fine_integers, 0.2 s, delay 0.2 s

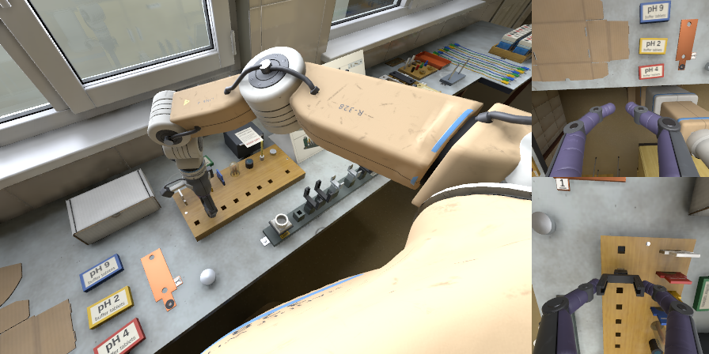R 459 -106 93, 0 0 -100, 100 0 0, 56, tips 0 -36 146, 0 36 146. L 274 330 248, -2 0 -100, 0 -100 0, 14, tips 0 16 146, 0 -15 147. Base. Head -35 51. Camera 80 -42 650, 51 -36 -78, -58 -82 0
45862,-10627,9291,-22244,-22165,18,5566,0,-3620,14569,0,3606,14628,27432,32970,24754,31398,-16,-261,1411,0,1568,14620,0,-1503,14653,0,0,0,-6155,8935

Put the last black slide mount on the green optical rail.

43301,-14186,15140,-22242,-22154,32,4092,0,-1178,13993,0,281,13645,27420,32980,24755,31413,-16,-256,1457,0,1586,14625,0,-1536,14664,12,6,-1,-6155,8935
